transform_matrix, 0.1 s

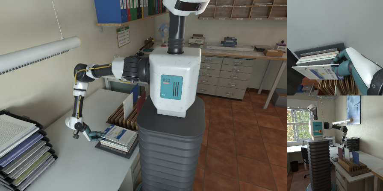R -19 -458 85, -53 79 -31, 10 -30 -95, 0, tips 12 38 124, 23 50 124, 5 53 125, -13 55 123, -27 54 108. Base. Camera 648 63 864, -82 -27 -51, -29 96 -4
matrix: 0.844 0.103 -0.527 -0.019 0.532 -0.297 0.793 -0.458 -0.075 -0.949 -0.305 0.085; gripper: 0.000; thumb: 0.012 0.038 0.124; index: 0.023 0.050 0.124; middle: 0.005 0.053 0.125; ring: -0.013 0.055 0.123; little: -0.027 0.054 0.108
base: 0.000 0.000 0.000

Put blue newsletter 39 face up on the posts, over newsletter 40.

matrix: 0.844 0.110 -0.525 -0.019 0.531 -0.306 0.790 -0.458 -0.074 -0.946 -0.317 0.084; thumb: 0.012 0.057 0.117; index: 0.021 0.042 0.120; middle: 0.005 0.049 0.123; ring: -0.012 0.050 0.121
